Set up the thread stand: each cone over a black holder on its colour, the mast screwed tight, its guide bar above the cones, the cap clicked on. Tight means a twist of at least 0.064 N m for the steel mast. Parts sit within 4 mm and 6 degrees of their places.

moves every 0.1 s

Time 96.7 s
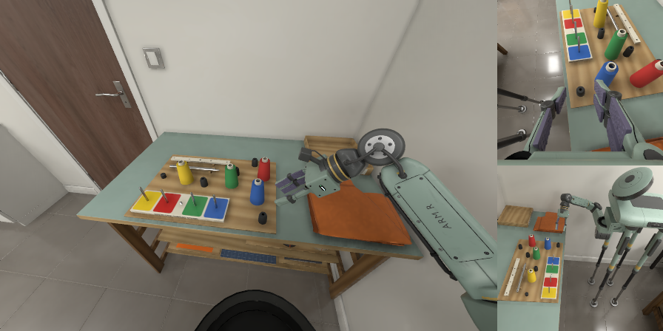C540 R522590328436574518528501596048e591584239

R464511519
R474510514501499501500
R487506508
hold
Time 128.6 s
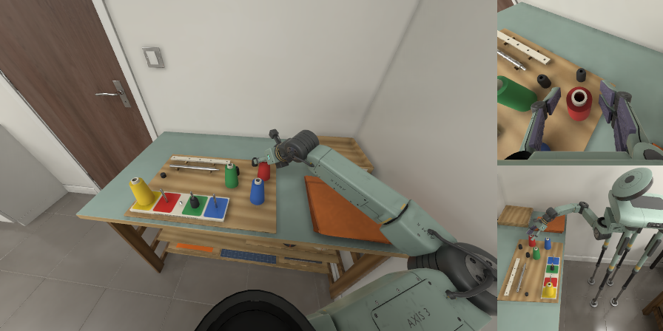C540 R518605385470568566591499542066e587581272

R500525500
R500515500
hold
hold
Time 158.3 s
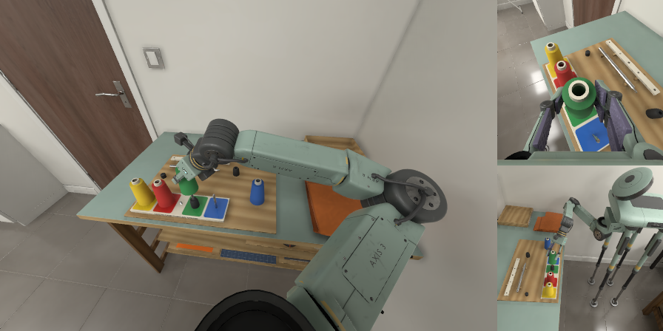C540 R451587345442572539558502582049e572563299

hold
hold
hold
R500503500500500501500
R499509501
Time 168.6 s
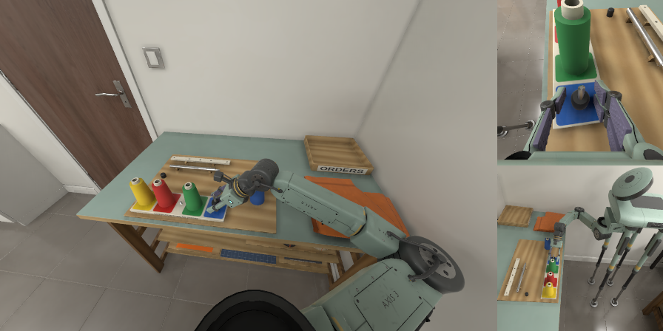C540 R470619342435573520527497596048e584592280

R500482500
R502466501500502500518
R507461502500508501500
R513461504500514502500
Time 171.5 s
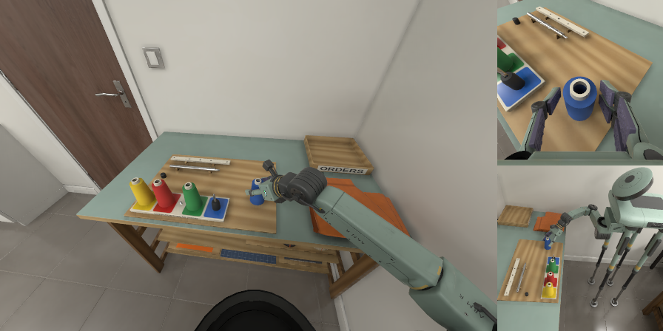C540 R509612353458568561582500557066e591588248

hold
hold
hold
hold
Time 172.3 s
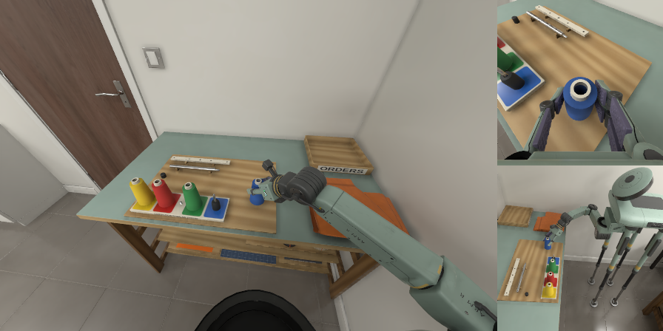C540 R509612353459568560582499557049e591588248

hold
R500501500500500501500
hold
hold
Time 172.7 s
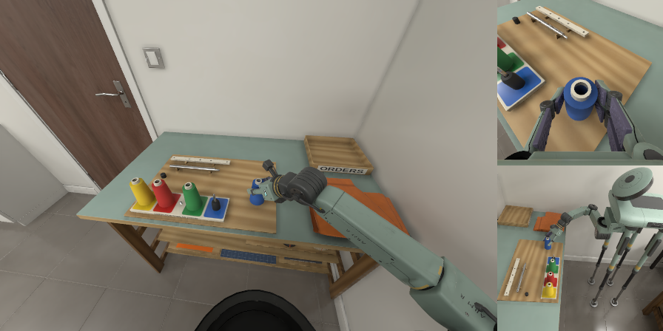C540 R509612353459568561582500557049e591588248

R493488498500497500500
R484476496500494500500
R475470493500490500500
R470470492500485500500
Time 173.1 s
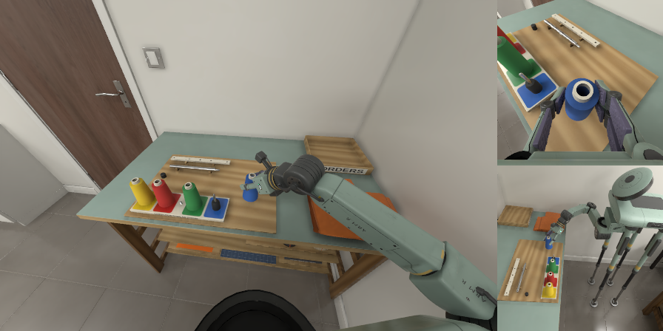C540 R501602351452568555575499566048e591583253

R467470491500483500500
R466472490500483501500
R464473490500483501500
R464476490500483500500
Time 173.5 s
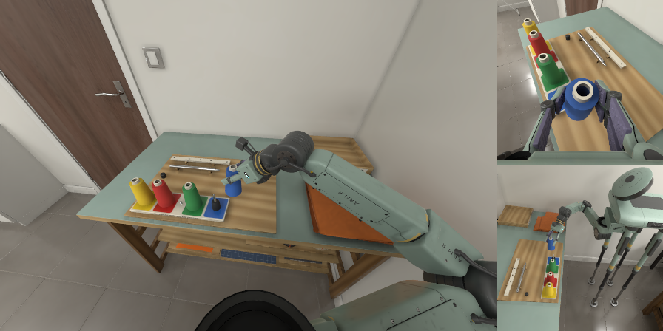C540 R485590346440569541556500583048e589578266

R462479489500485500500
R462483489500489501500
R470495492501493501500
R482507495
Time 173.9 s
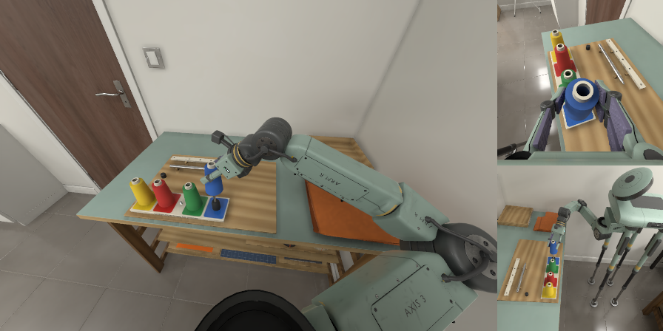C540 R471586343434568532543499590048e585574279

R493508497
R498503499
R500501500
hold
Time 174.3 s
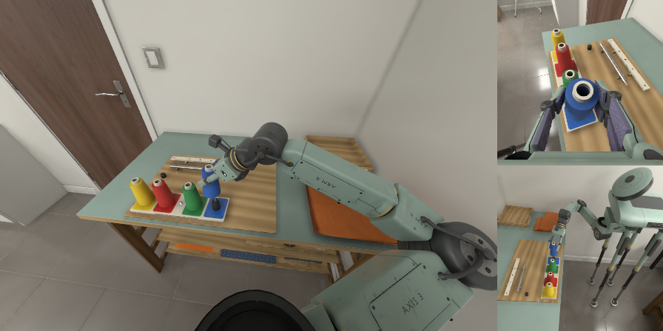C540 R470587342434568532543499590048e584574280

hold
hold
R500503500503500497500
R500508500506500495500
R500519500505500496500
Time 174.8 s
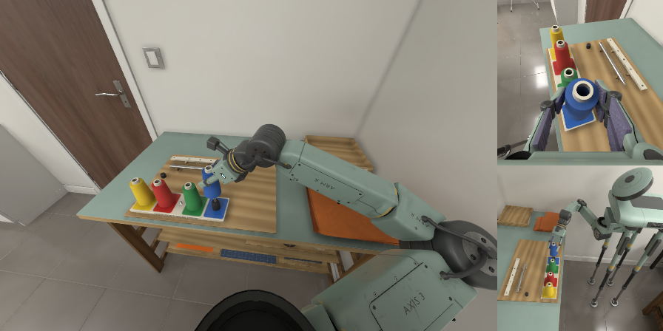C540 R470589342437569535543494590048e585573279

R501530500
R501536500
R500538499
R500530499
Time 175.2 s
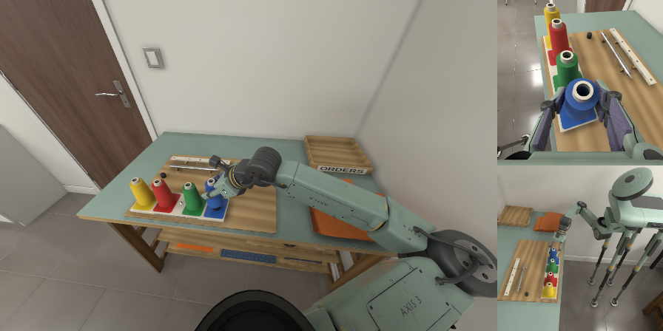C540 R470604342437569536543492590048e586580277

R500518499
R501507500
R501502500
hold
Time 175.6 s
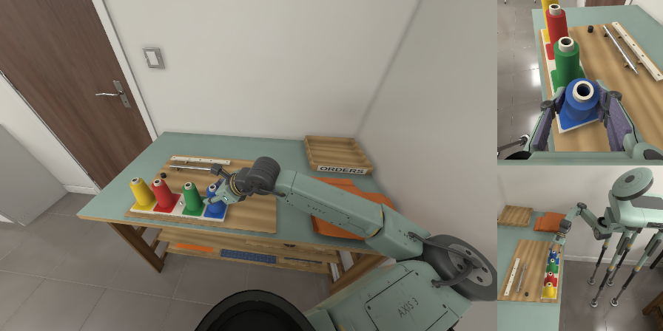C540 R470608342437569536543492590048e586582276

hold
R500501500500500500518
hold
hold
hold
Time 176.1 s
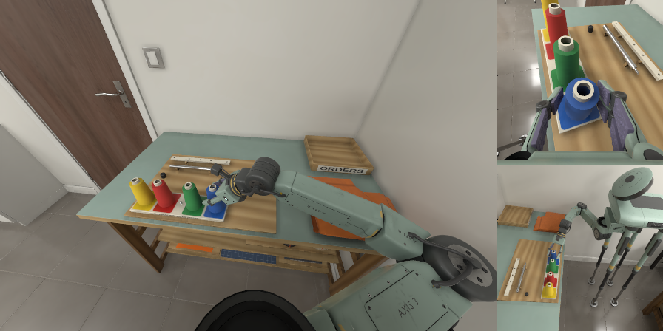C540 R470609342437569536543492590062e586582276

hold
hold
R500490500
R500473501499501500500
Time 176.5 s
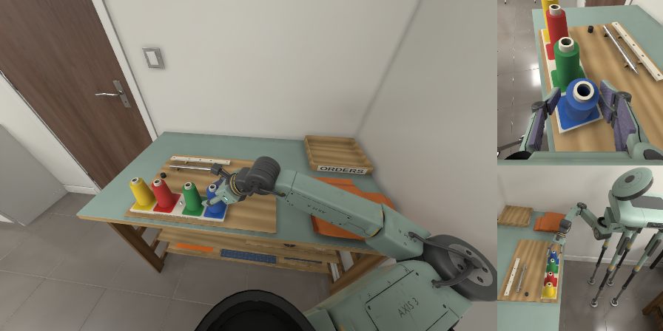C540 R470607342437569536543492590066e586581276

R499468504497505501500
R496474507493511502500
R495483510491515503500
R495490511491516504500
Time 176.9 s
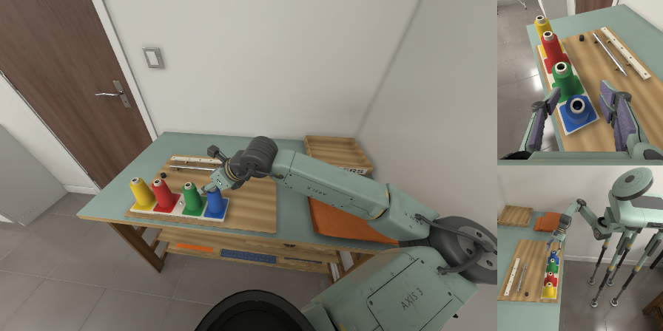C540 R469596345441571539555501583066e584571281

R496495511491516504500
R495496511490517503500
R495498510490516503472
R495499511491516504500
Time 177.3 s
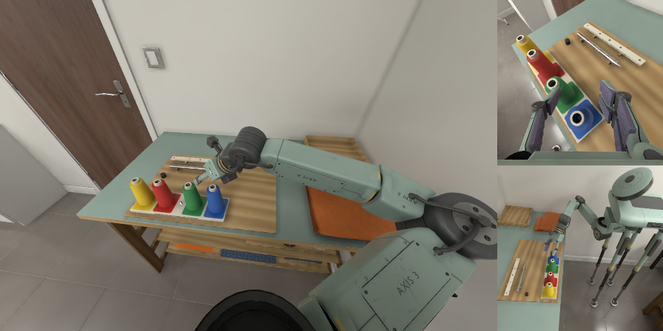C540 R467594349447574542573515566066e580562286

R496500512491517504500
R495500511491516503500
R495500511491516503500
R495501511491516503500
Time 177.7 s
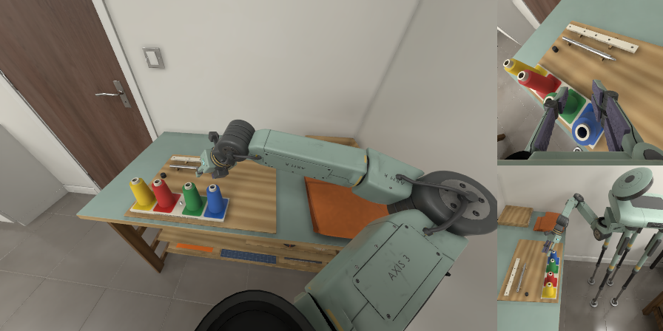C540 R465594355454577543586527543039e575555291

R496502510491516503500
R495502510490516504500
R495502511491516504500
R495502511491516503500
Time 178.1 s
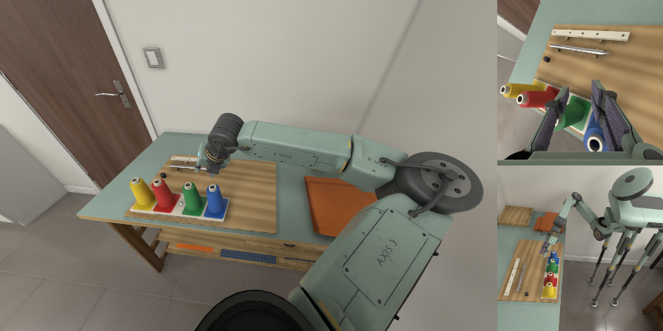C540 R463595359460581543591537517038e570550296

R496503511490516503500
R496502511490516504500e487505517
R495503511491517504500e488511519
R495504510491516503500e487505516
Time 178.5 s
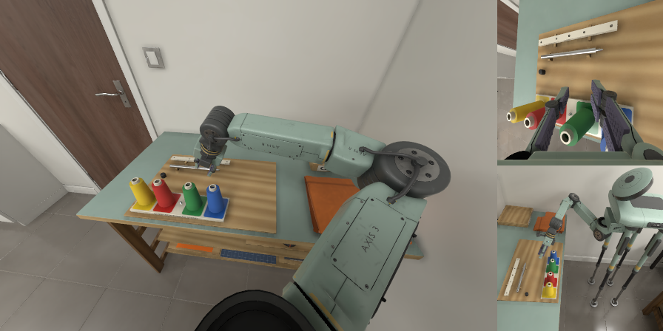C540 R461596364465585540590542488038e564550303

R495504509491516503500
R495503510491516503500
R496503511491516503500
R495504510491515503500
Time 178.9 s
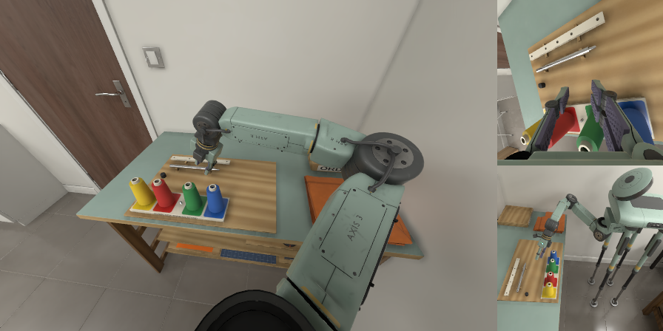C540 R459597369470589535582543461038e558548308

R495504510491516503500
R495504510491516504500
R495504510491516504500
R495504510490516503500
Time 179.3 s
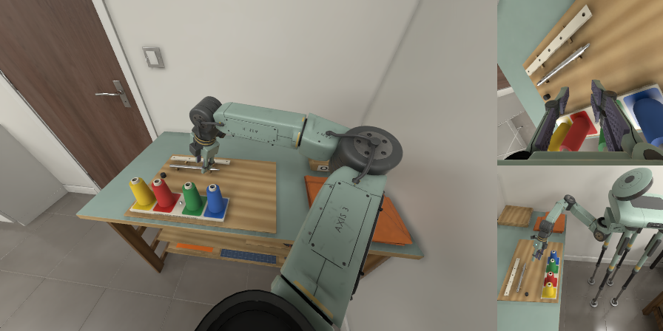C540 R456599373473592529567540437038e553547312

R496504510490516503500
R495504510491516504500
R495505510491516504500
R495505510491516503500
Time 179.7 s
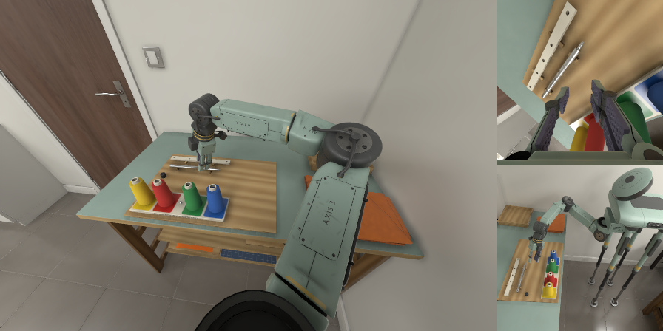C540 R454601377474594522547532418038e547548317

R495505510491516503500
R495504510491516503500
R496504509491516503500
R495505509491516503500
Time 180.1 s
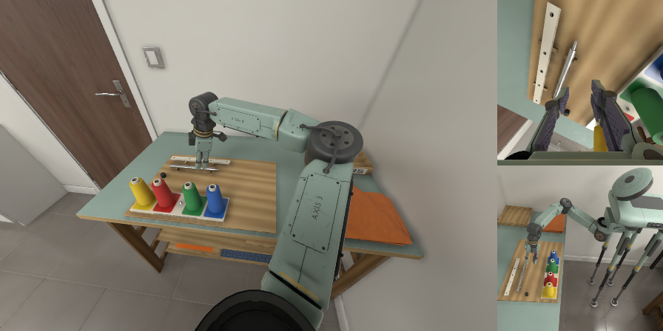C540 R452603382474596514524521405038e542549320

R495506511491516504500
R494507512491516504500
R493508515490516504500
R490510519491516503500
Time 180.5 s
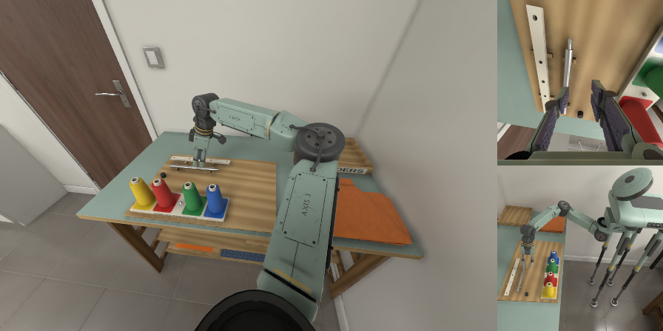C540 R450606387471595507499507400038e536552324

R490514521493512502500
R489516521496507502500
R493513515499503501500
R497506507
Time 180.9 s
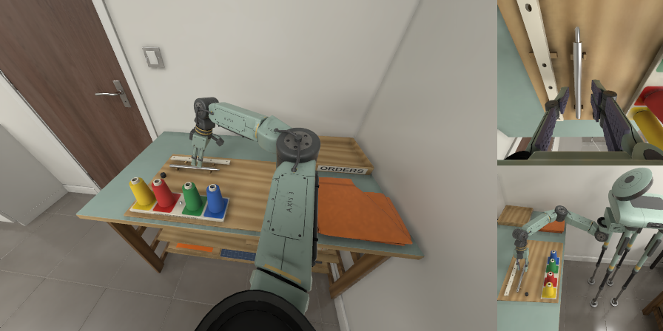C540 R446612395469595503487499401038e528557329

R499501502
hold
hold
hold
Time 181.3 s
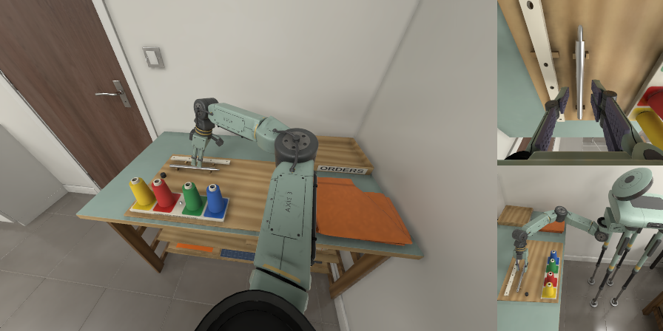C540 R445612396469595504486500401038e528557329

R500511500
R499522501
R499526501
R499522500
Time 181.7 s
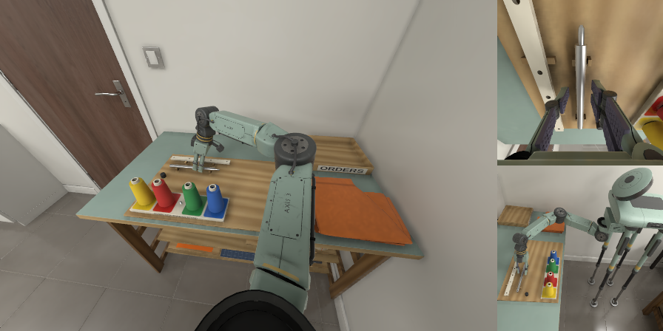C540 R445621396469595504487500401038e528561330

R500513499
hold
hold
R500499500500500500462
hold
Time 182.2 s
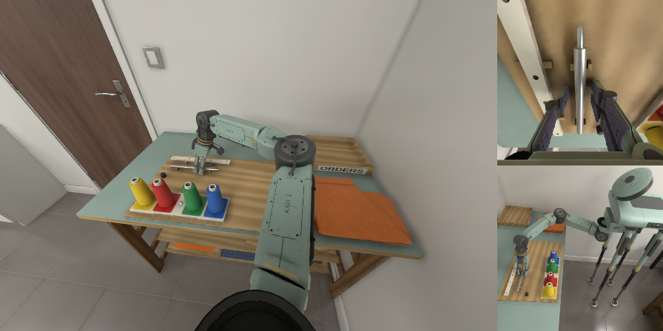C540 R445623396469595504486500401038e528562330

hold
hold
hold
hold
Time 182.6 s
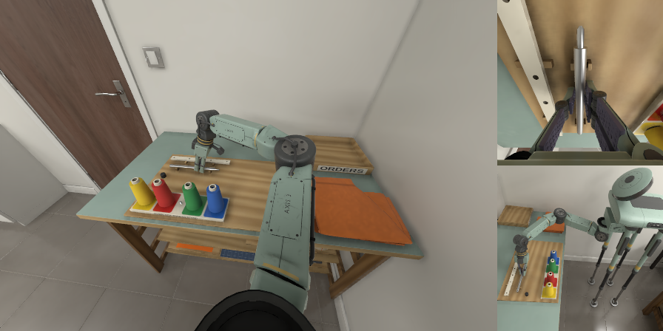C540 R445623396469595504486500401016e528562330

hold
hold
hold
hold
R500483500
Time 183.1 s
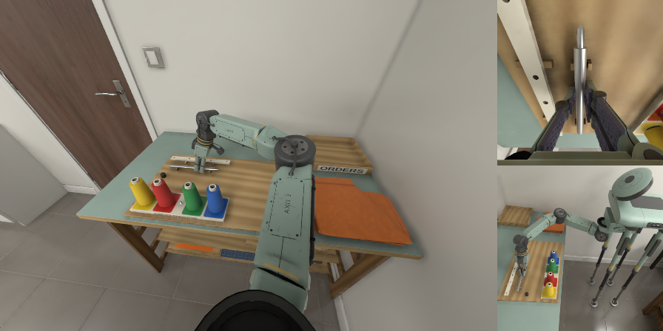C540 R445623396469595504486499401015e528562330

R500466500501499499500
R500462496504496495500
R499469492508492490500
R499478490509490488500e493478495
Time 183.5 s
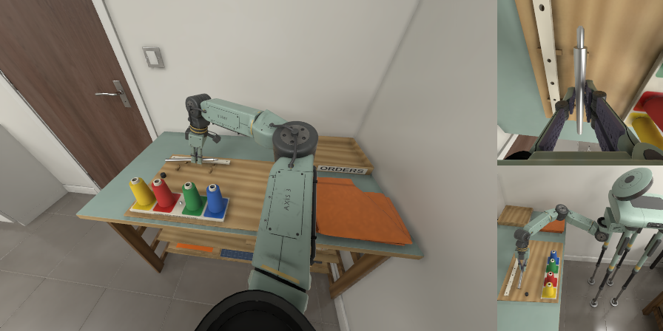C540 R445608394479597510495509400015e526553328

R499483490509489488500
R499486490509489489500e495485496
R499487490509489488500e495493499
R499488489509489488500e496501502
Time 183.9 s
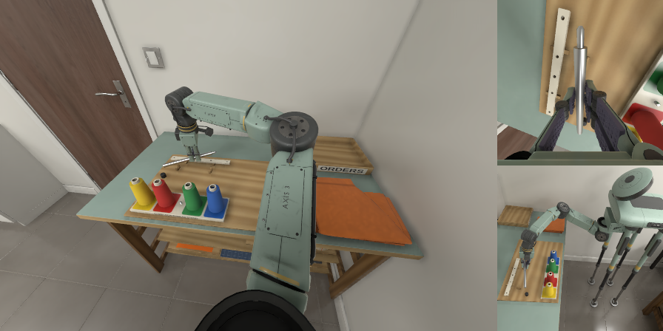C540 R445602389494598521514521403015e524547327

R498489488509490488500e498506503
R498488488509490488500e497503502
R498488488509489488500e496501501
R499488487509489488500e497499500
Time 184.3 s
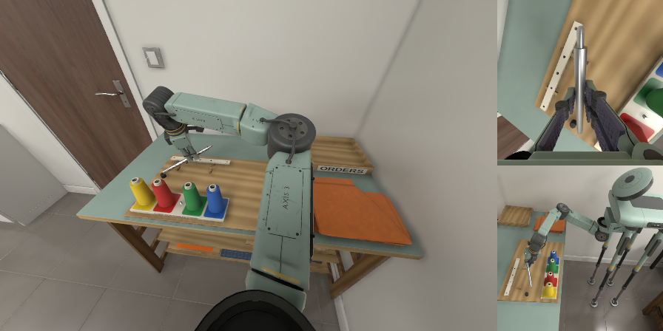C540 R444597384507594534534530411015e522548328

R499489487509490488500e496493498
R498489487509489488500
R498490487509489488500e495492498
R498490486509490488500e496499501
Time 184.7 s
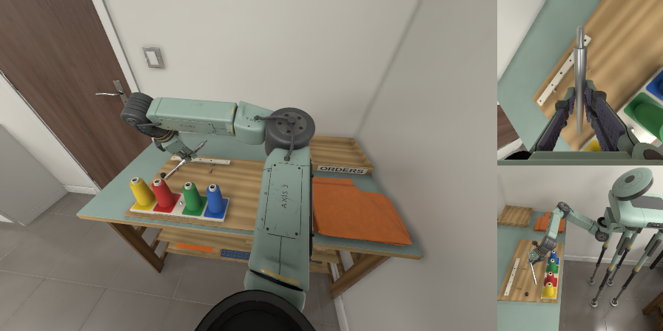C540 R443593378517586549553534422015e521545327

R498490486509489488500
R498490486509489488500
R498490486509490488500
R498492486508490488500e495498500
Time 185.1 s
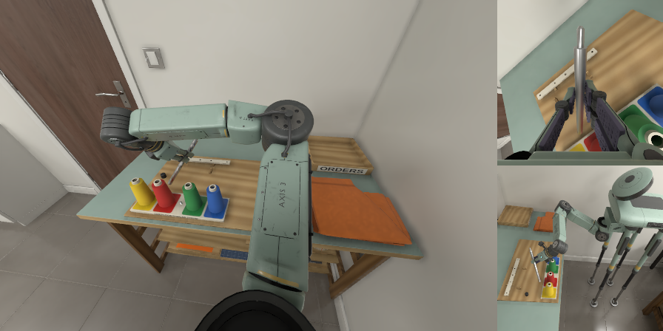C540 R442589372523574563571532437015e519540325

R498492486508489488500e496503502
R497492486509489488500
R497491485510490488500
R497491485509490489500
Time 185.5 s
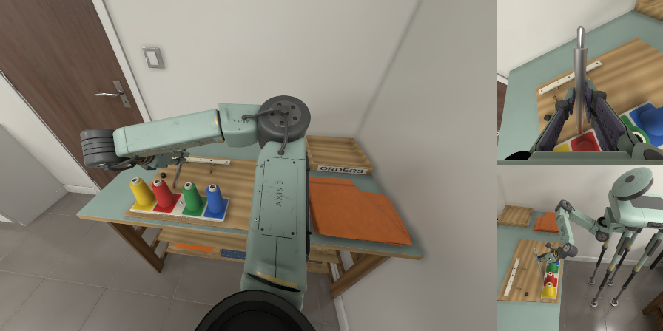C540 R441585366524560576585525454015e516538325

R498492485509489488500e496494497
R498493485509490488500e496502502
R497494484509490488500e495498500
R496493483509489488500
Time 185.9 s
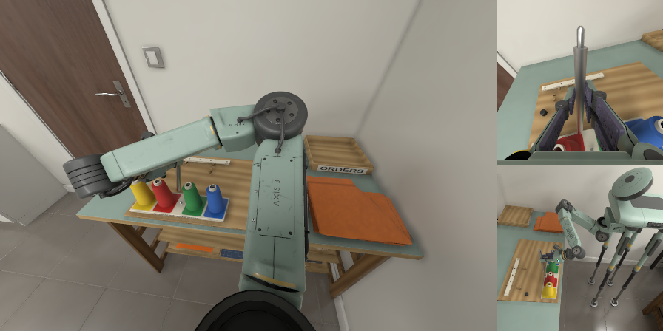C540 R440582359520545587595513471015e514536324

R496492480509489488500e493493497
R495493472508490489500e489501502
R494497466508492490500e482498501
R495505473505495494500e481492497
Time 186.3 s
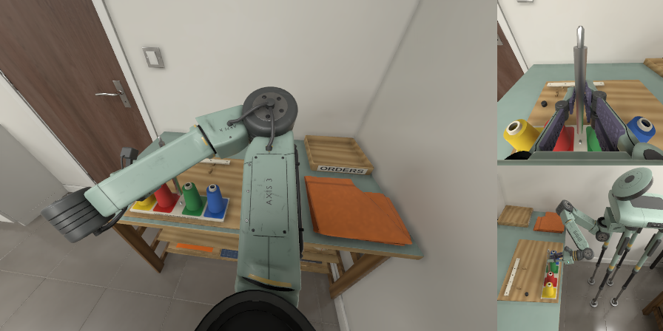C540 R437580347513531594599501486015e510534323

R497511483e484492496
R499510493e491497499
R500506498e496500500
R500503500
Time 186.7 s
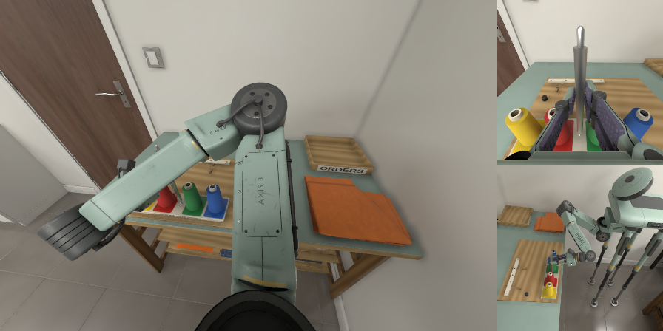C540 R437584344513531594599500486015e505532322

hold
hold
R500500500
hold
hold
R500500500
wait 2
R500501500501500500500
